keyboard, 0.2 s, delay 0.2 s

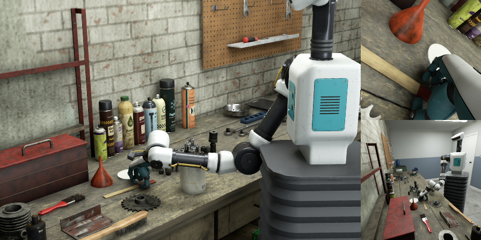R -164 784 1765, 0 100 0, -64 0 77, 20, tips 17 23 106, 17 71 108, 6 44 74, -10 40 64, -21 38 58. Camera 783, 0 29 96, 100 2 0

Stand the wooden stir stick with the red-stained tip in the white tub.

> a23 r6 s20 little 0 0 1
